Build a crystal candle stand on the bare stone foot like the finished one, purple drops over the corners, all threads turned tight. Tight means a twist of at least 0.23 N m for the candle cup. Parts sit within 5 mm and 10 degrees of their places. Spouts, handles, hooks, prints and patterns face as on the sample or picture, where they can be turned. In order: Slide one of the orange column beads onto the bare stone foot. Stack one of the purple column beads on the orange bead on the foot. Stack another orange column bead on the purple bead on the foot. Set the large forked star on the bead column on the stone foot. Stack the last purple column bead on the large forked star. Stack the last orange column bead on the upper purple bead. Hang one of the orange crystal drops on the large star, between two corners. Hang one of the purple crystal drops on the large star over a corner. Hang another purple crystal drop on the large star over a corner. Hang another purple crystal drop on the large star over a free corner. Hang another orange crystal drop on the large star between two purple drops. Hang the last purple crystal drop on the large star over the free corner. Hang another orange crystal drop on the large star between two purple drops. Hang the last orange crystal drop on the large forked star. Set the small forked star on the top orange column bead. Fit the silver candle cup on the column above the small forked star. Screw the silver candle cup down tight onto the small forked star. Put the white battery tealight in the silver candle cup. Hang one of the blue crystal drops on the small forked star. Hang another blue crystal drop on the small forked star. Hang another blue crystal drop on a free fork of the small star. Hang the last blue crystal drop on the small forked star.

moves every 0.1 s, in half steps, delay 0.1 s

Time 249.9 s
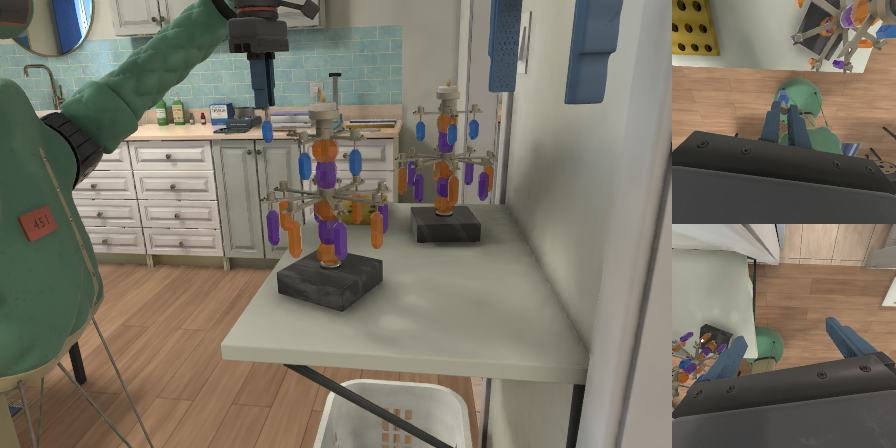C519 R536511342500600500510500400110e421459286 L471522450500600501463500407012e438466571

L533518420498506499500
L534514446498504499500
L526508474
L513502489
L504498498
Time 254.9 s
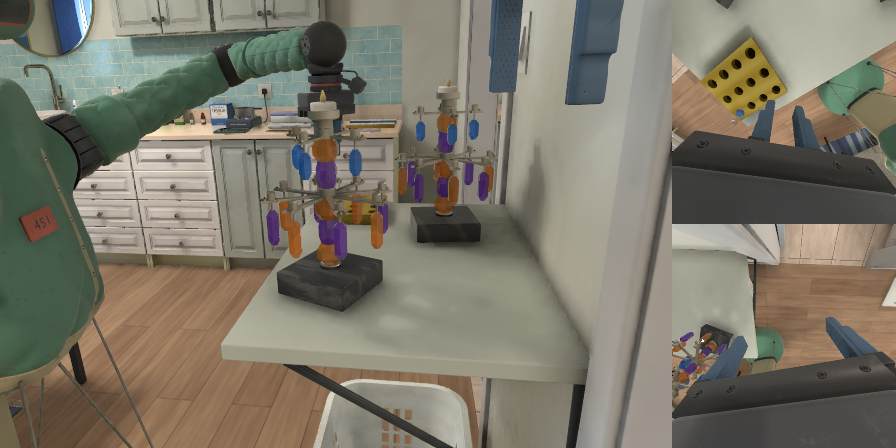C519 R536511342500600500510500400110e421459286 L494554509500600499415500447026e418508612

L513544603501518498500e454550536
L513544603501518498500e455544532
L510538589500516500500e463536525
L508530572500512500500e469526519
L505518548
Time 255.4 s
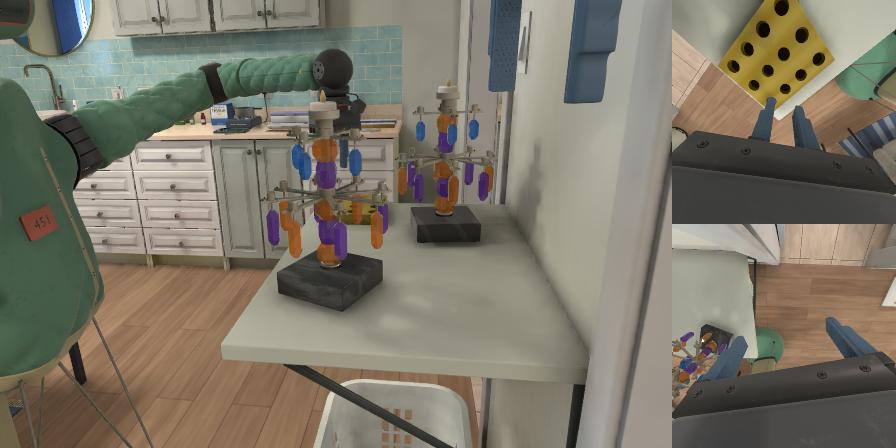C519 R536511342500600500510500400110e421459286 L498565534500600499408499461026e405518621

L502510528503502500500
L500502510
hold
hold
L497496500
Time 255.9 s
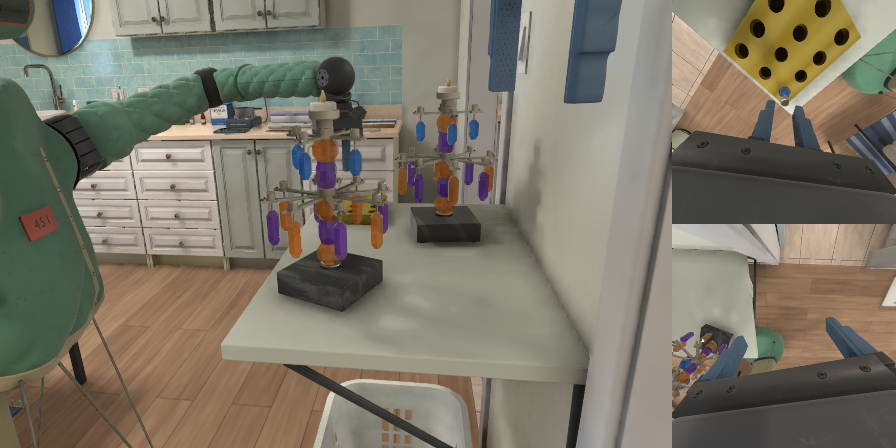C519 R536511342500600500510500400110e421459286 L499568540500600500407500462026e403519622

hold
hold
L498498499
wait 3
L498496499
L500496497
hold
hold
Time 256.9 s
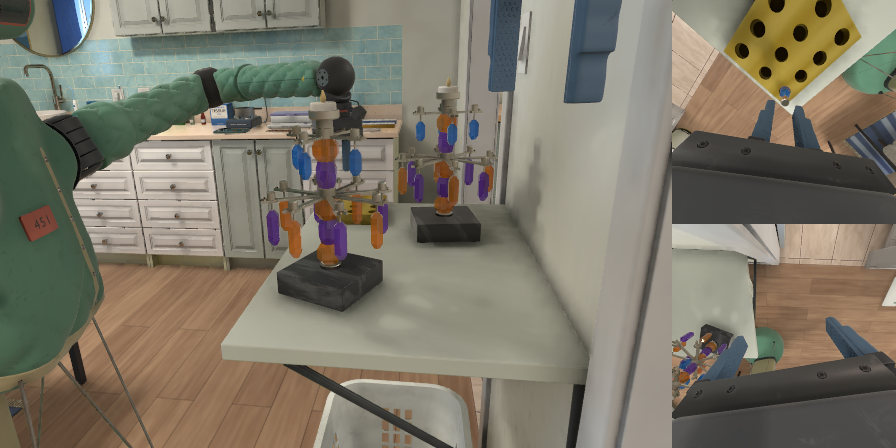C519 R536511342500600500510500400110e421459286 L499568540500600500407500462026e403519622

hold
L497506498
L497516498
L497524498
L498524499
L498516499
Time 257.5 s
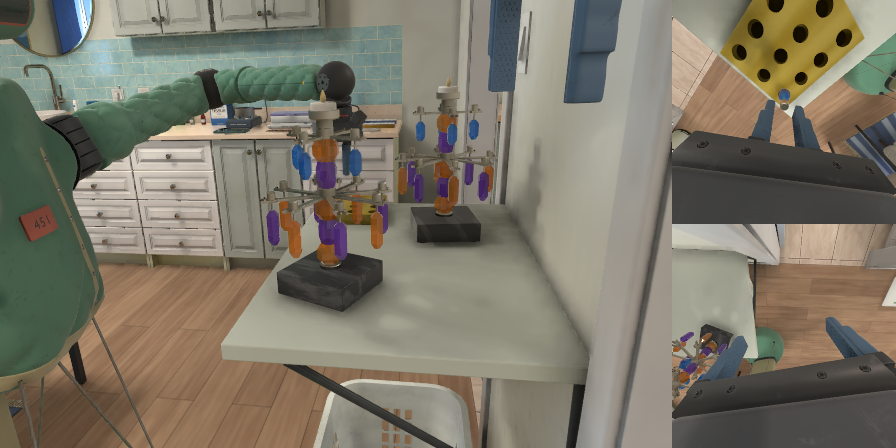C519 R536511342500600500510500400110e421459286 L499572539500600500407500462026e403521622

L498508499
hold
hold
L497498500498502499484
hold
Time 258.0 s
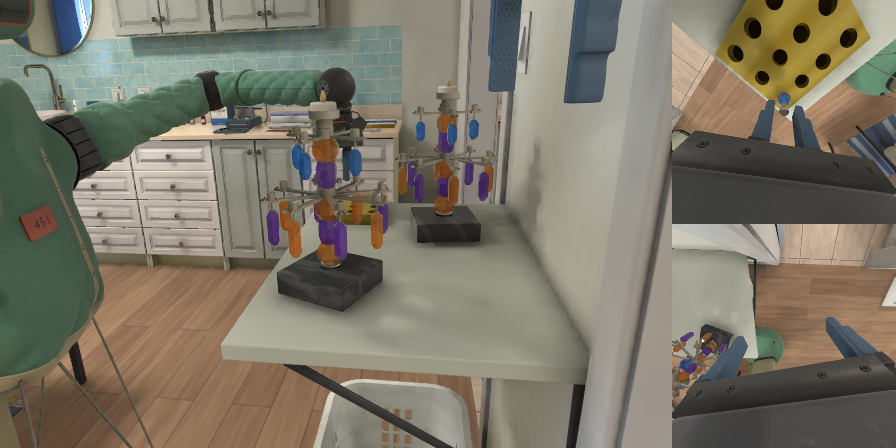C519 R536511342500600500510500400110e421459286 L499574539500600500407500462026e404522622

L498498499500500500500
hold
hold
L497498500500500500497
hold
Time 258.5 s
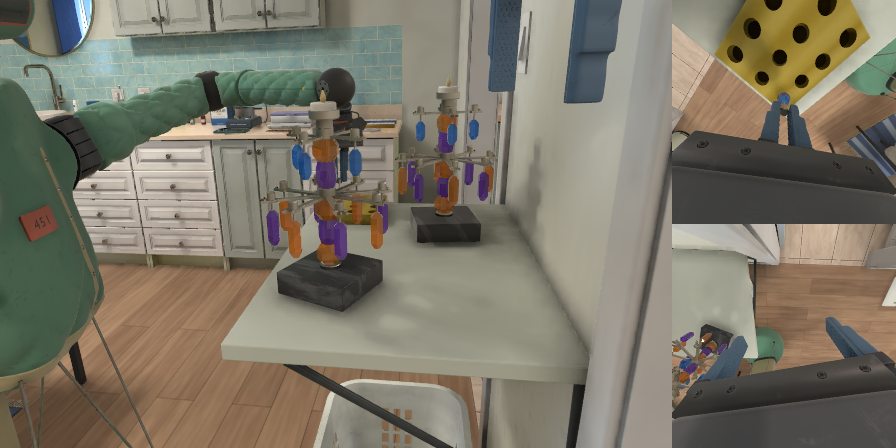C519 R536511342500600500510500400110e421459286 L499574539500600500407500463012e403522622

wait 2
L498486499
L498472499500502500500
L498448499500504500500
L498436496500506500500e511476491
L498440482500506500500
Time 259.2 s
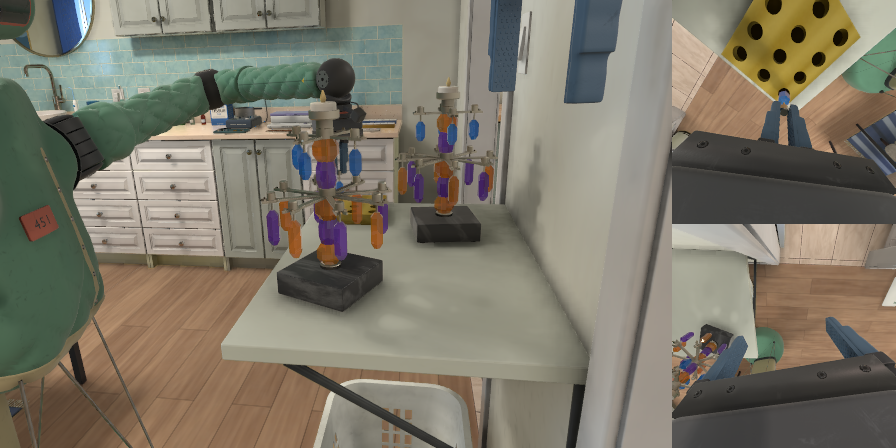C519 R536511342500600500510500400110e421459286 L499566539500600500406500465012e403519622

L501452461500506500500
L503458434500508500500
L505456415500510500500
L503452399500512500500e573456454
L503452399500512500500e573456449
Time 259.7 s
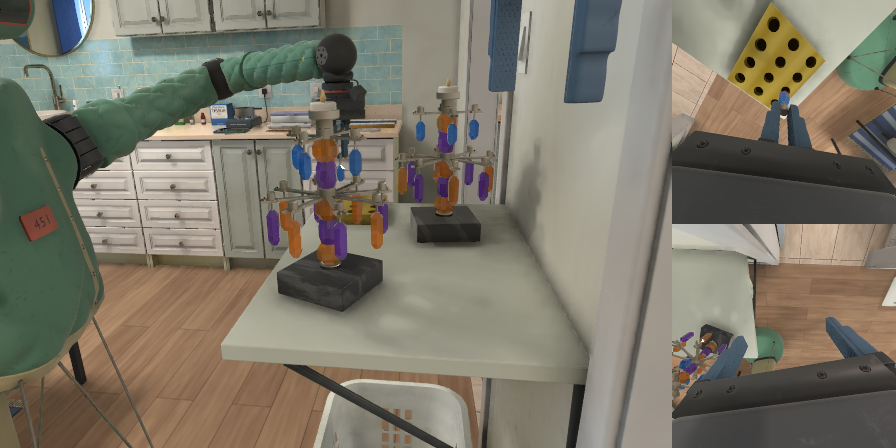C519 R536511342500600500510500400110e421459286 L500554522500600500404500472012e415511615

L503450396500512500500e575454443
L503452399500514500500e574460442
L505452397498514499500e571460438
L505456397498514499500e572464434
L505458397500514500500e572466431
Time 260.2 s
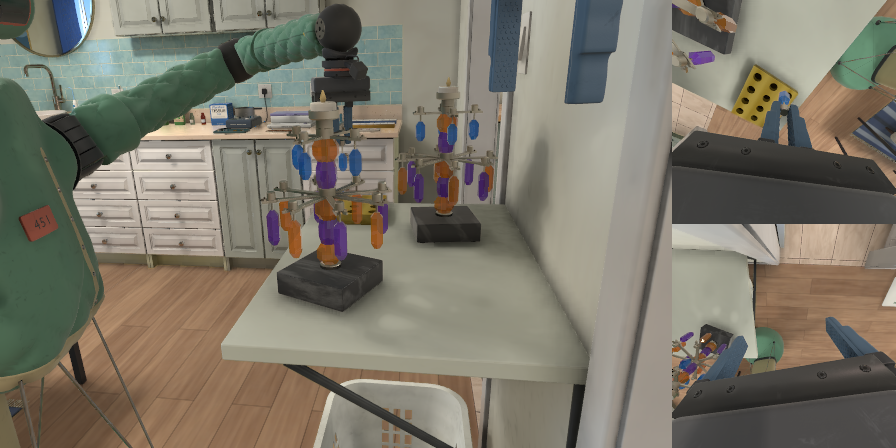C519 R536511342500600500510500400110e421459286 L501544498500600500402500483012e428501604

L505460397500514500500e570466427
L504460395498514499500e569468421
L504462395498514499500e567472420
L503466396500512500500e564472418
L503468396500512500500e562472414
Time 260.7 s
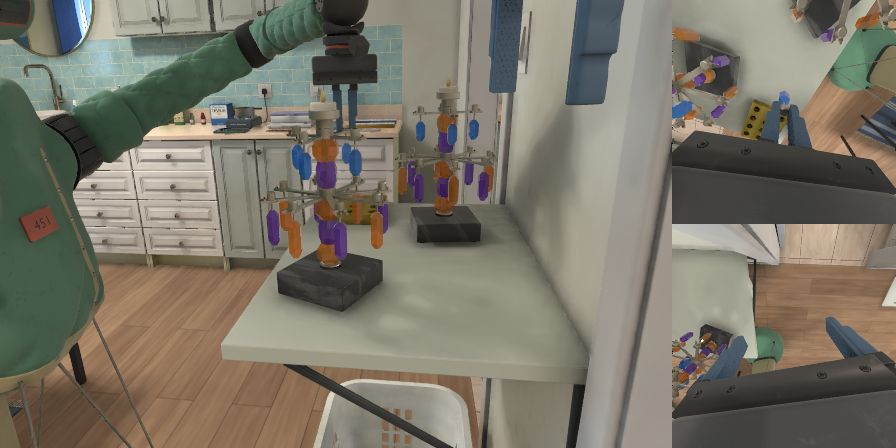C519 R536511342500600500510500400110e421459286 L503534468500600500400500496012e447490581

L504470395498512499500e558476411
L505472400498510499500e553482415
L503476414500508500500e546486422
L501480434500506500500e535490437
L499486460
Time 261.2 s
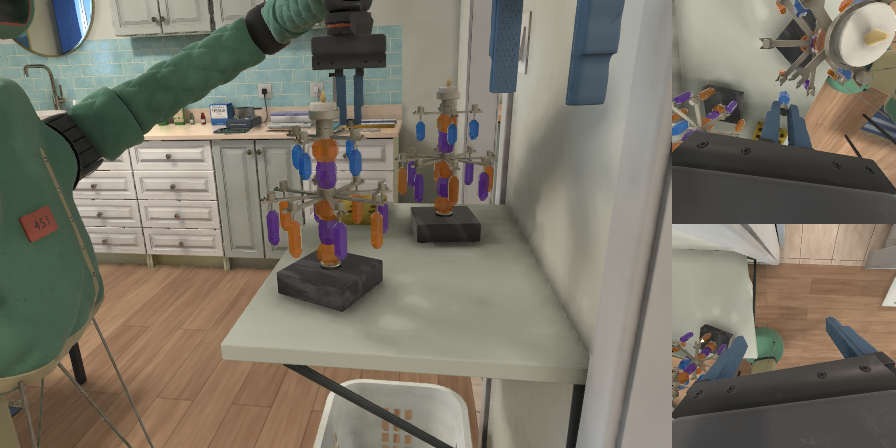C519 R536511342500600500510500400110e421459286 L504528446500600500400500504012e457484564

L498490482
L499496494
hold
L497498500
hold
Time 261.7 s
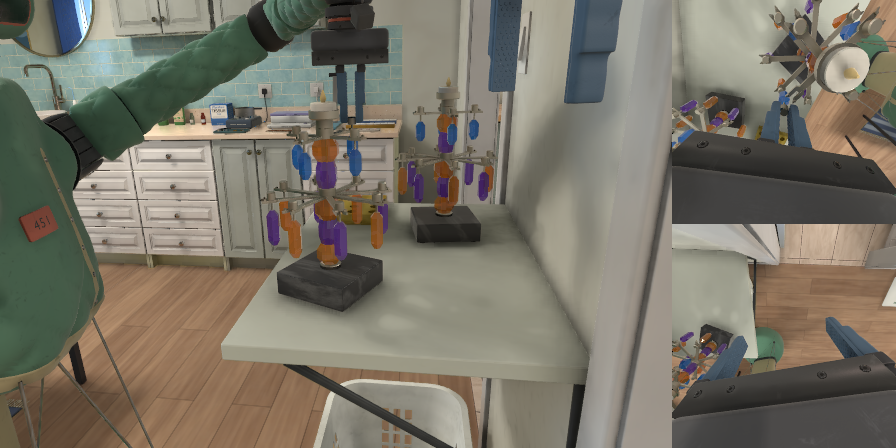C519 R536511342500600500510500400110e421459286 L505527442500600500400500504012e459482559

hold
hold
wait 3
L497498505
hold
hold
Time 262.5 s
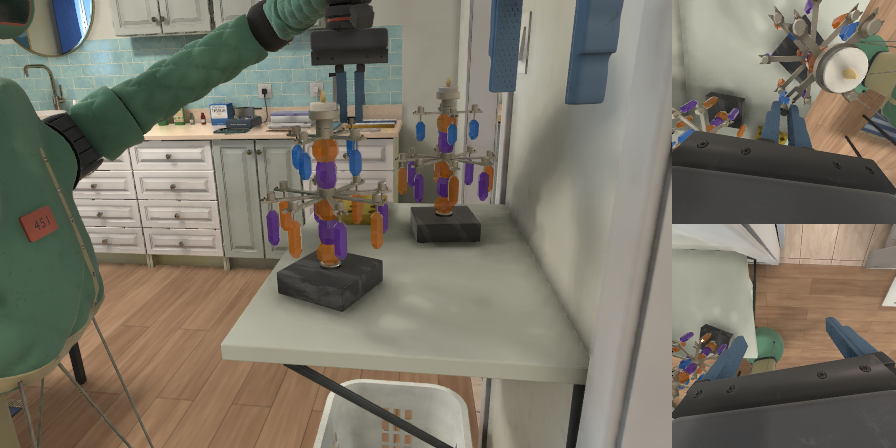C519 R536511342500600500510500400110e421459286 L504527442500600500400500504012e459482559

hold
L495498497
L491498489
L488500482498500499500
L485500480
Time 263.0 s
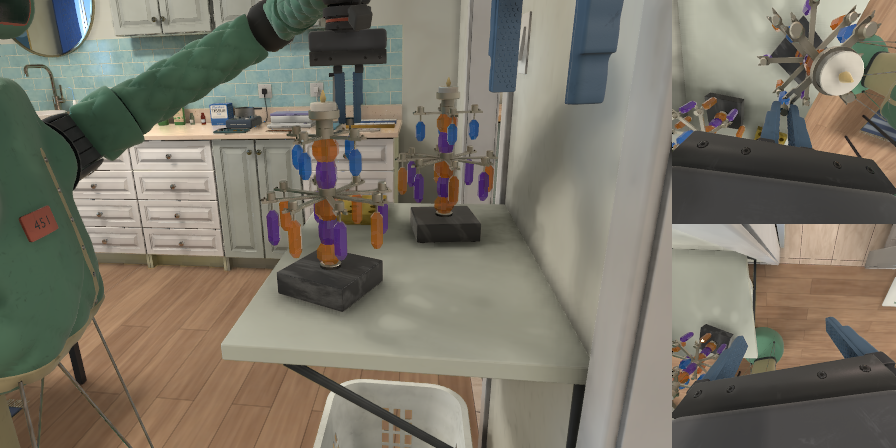C519 R536511342500600500510500400110e421459286 L504527440500600500400500504012e459482559

L486500482
L488500486
L490502493
L496504499500500500514
hold
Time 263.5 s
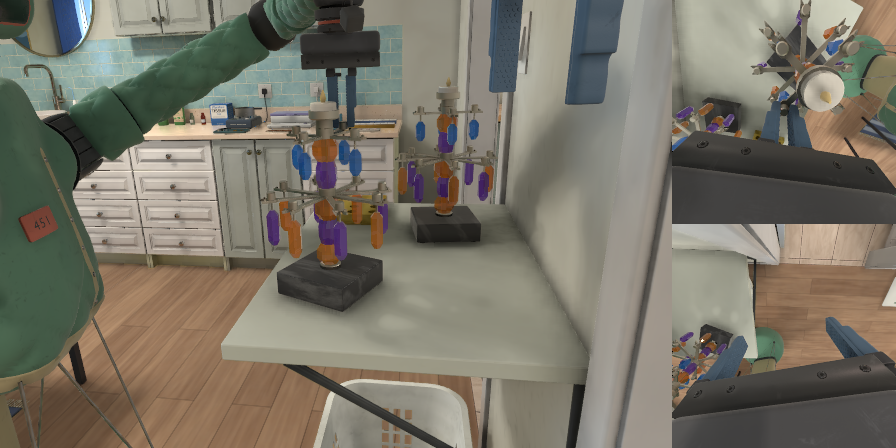C519 R536511342500600500510500400110e421459286 L501528436500600499400500504012e460482556

hold
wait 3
L496486502
L495472504
L489460512
L481458526e485488514
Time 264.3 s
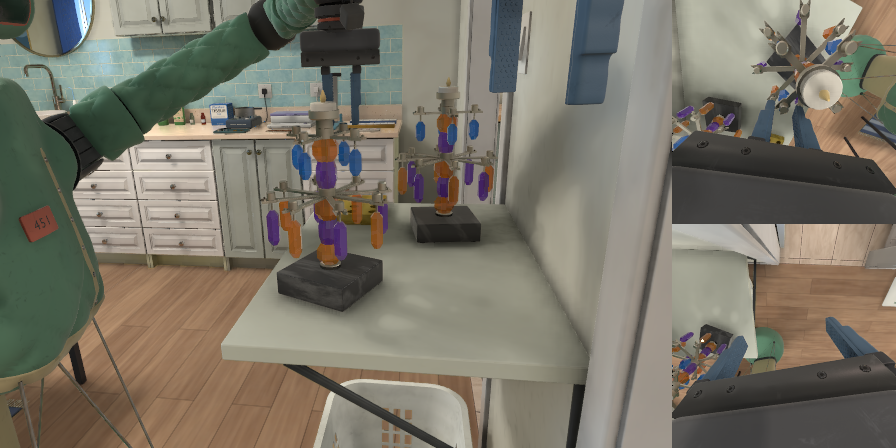C519 R536511342500600500510500400110e421459286 L501526437500600500400500505026e460481556

L465474549e475496539
L448496569e467510563
L438512586e460524580
L434516593e454528585
L432518594e448530586
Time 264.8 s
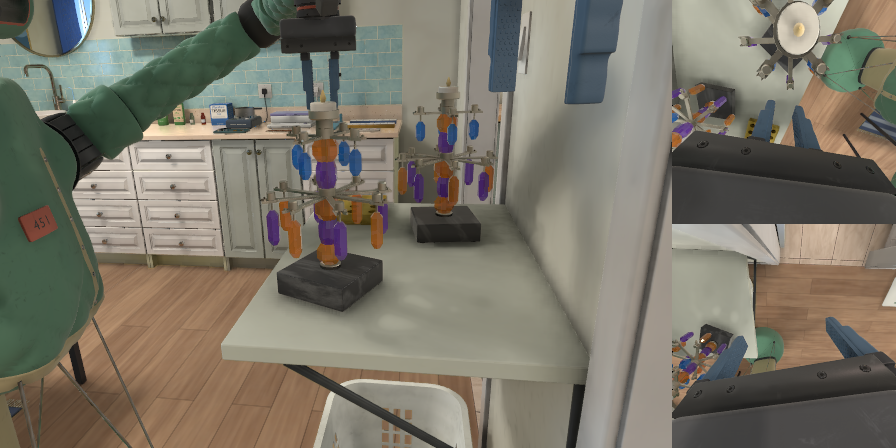C519 R536511342500600500510500400110e421459286 L490523452501600499400501504026e448482574

L432516592e445530584
L432514592e441534583
L432514592e435534581
L434516593e430538580
L432516594e427542578
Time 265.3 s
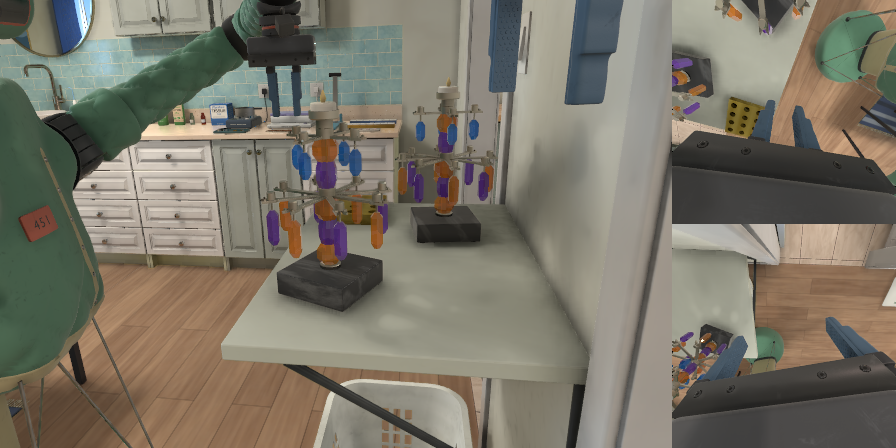C519 R536511342500600500510500400110e421459286 L475527473501600499400501505026e435487592

L434516593e425546574
L436514589e421546569
L442514577
L454510561
L468506541
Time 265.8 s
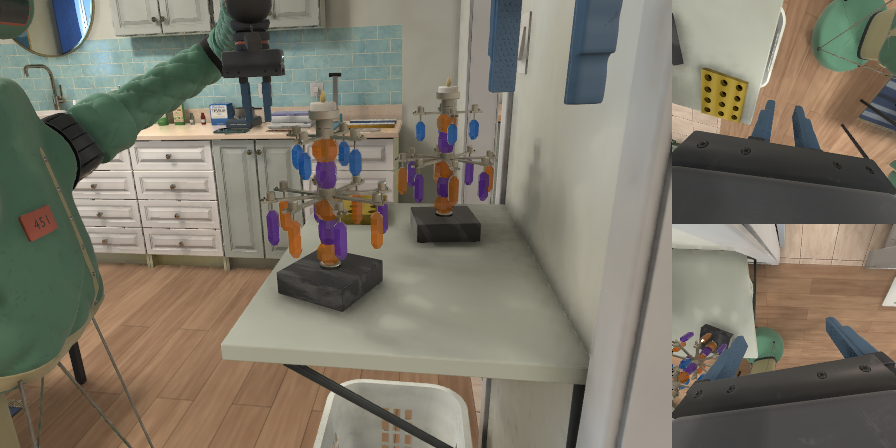C519 R535511342500600500510500400110e421459286 L458532497501600499400501505026e410500613

L483502524
L491500509
L496498502
hold
hold
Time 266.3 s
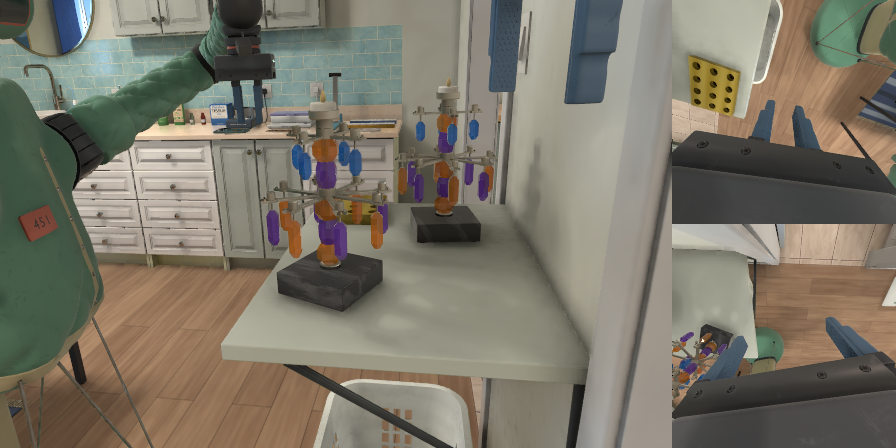C519 R536511342500600500510500400110e421459286 L455533502500600500400500505026e407502616

hold
hold
hold
L498498499
hold
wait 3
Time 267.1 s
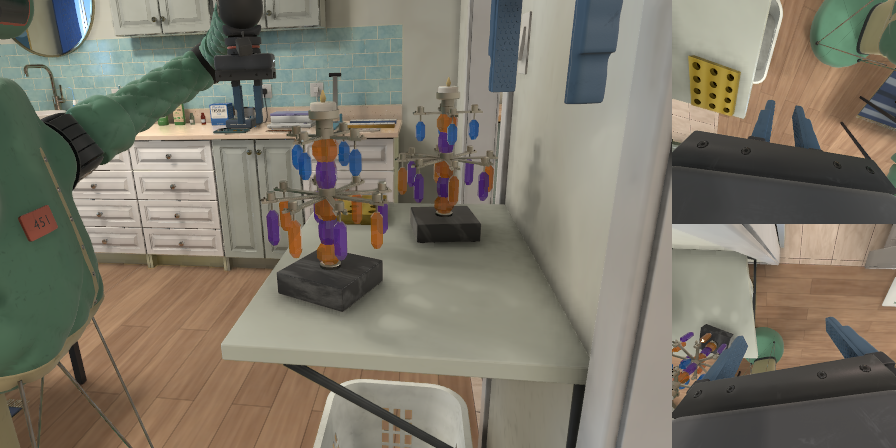C519 R536511342500600500510500400110e421459286 L455533501500600500400500505026e407502616

hold
hold
hold
hold
hold
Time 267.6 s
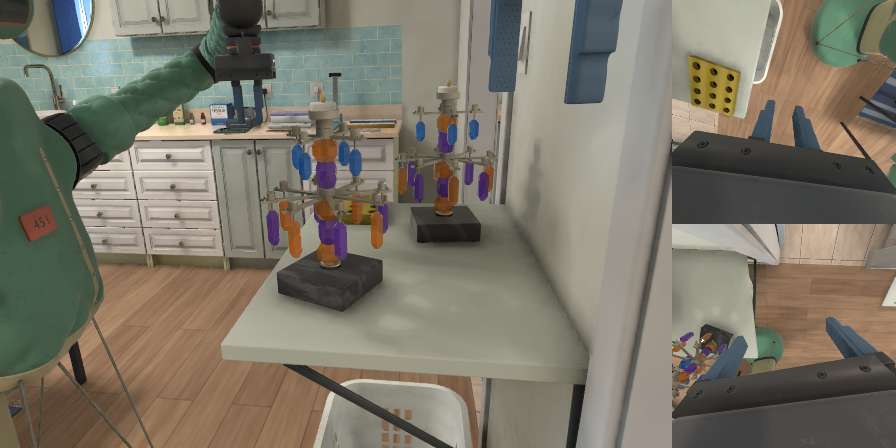C519 R536511342500600500510500400110e421459286 L455533501500600500400500505026e407502616

done
